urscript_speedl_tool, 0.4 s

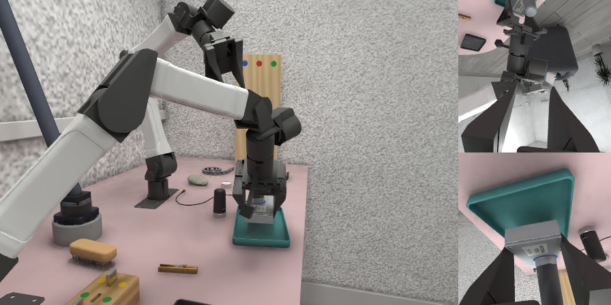R 73 257 664, 8 85 52, -99 1 14, 64. L 12 -20 780, 47 66 -59, 88 -32 35, 46. Camera 317, 0 18 98, 100 -2 0

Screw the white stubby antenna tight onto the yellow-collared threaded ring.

speedl(in_tool([0.013, -0.004, 0.021, -0.06, 0.01, -0.07]), a=5) # right
rq_move(73) # right
speedl(in_tool([0.000, 0.000, 0.000, 0.00, 0.00, 0.00]), a=5) # left
rq_move(97) # left
